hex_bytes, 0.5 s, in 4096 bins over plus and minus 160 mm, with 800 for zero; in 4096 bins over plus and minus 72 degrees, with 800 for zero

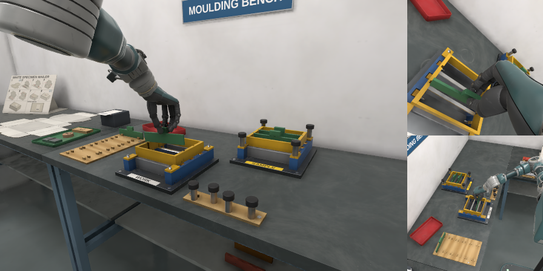R -132 205 727, 4 100 -2, 55 -1 83, 7, tips 15 35 124, 21 55 126, 4 57 125, -12 51 121, -28 53 109. Base. Camera 347, -1 30 95, 100 3 0

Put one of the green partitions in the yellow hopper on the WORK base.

80681D82D7D981D835FFF80880D7FD800800800800800800800800800800800800800800800
